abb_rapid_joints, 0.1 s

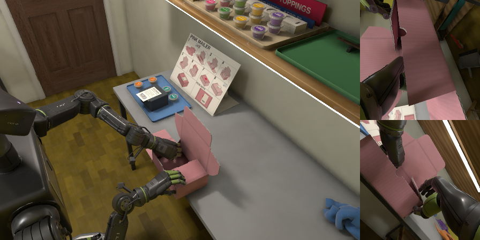R joints 5 16 -35 129 -35 -57 26, 478 -105 872, 72 -16 -67, 69 27 67, 43, tips 15 19 124, 19 80 125, 4 75 125, -13 74 122, -28 76 109. L joints 71 35 -90 102 24 -49 8, 572 70 821, 63 26 -73, -39 92 0, 0, tips 11 -38 124, 19 -51 125, 3 -50 124, -13 -49 122, -29 -49 109. Torso joints 347. Base. Camera 188 -631 1775, 37 63 -68, 87 -50 0
T_ROB_R: MoveAbsJ [4.6,16.1,-35.0,128.9,-35.1,-57.1,26.0], vmax, fine, tool0;
T_ROB_R: g_MoveTo 43.3;
T_ROB_R: Set_thumb [14.6,19.0,123.6];
T_ROB_R: Set_index [19.5,79.7,125.1];
T_ROB_R: Set_middle [4.0,74.9,124.7];
T_ROB_R: Set_ring [-12.5,74.1,121.6];
T_ROB_R: Set_little [-28.0,76.0,109.5];
T_ROB_L: MoveAbsJ [70.9,34.6,-89.9,102.4,24.2,-49.3,8.1], vmax, fine, tool0;
T_ROB_L: g_MoveTo 0.0;
T_ROB_L: Set_thumb [11.4,-38.3,123.7];
T_ROB_L: Set_index [19.5,-50.8,125.4];
T_ROB_L: Set_middle [3.4,-50.2,124.5];
T_ROB_L: Set_ring [-13.2,-48.9,121.8];
T_ROB_L: Set_little [-28.7,-48.7,109.1];
Set_torso [346.9];
Set_base [0.0,0.0,0.0];

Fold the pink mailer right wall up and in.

T_ROB_R: MoveAbsJ [6.8,17.6,-35.6,128.0,-29.5,-59.6,22.6], vmax, fine, tool0;
T_ROB_R: g_MoveTo 48.5;
T_ROB_R: Set_thumb [15.2,15.0,124.6];
T_ROB_R: Set_index [20.4,77.7,125.1];
T_ROB_R: Set_middle [4.0,78.6,125.7];
T_ROB_R: Set_ring [-12.5,78.2,121.5];
T_ROB_R: Set_little [-27.9,80.6,109.4];
T_ROB_L: MoveAbsJ [70.4,34.5,-90.3,101.8,24.4,-48.8,8.1], vmax, fine, tool0;
T_ROB_L: Set_thumb [18.6,-66.7,110.7];
T_ROB_L: Set_index [19.5,-33.9,117.4];
T_ROB_L: Set_middle [4.4,-43.6,121.3];
T_ROB_L: Set_ring [-12.2,-44.9,119.8];
T_ROB_L: Set_little [-28.8,-48.7,108.7];
Set_base [0.0,-0.1,0.0];
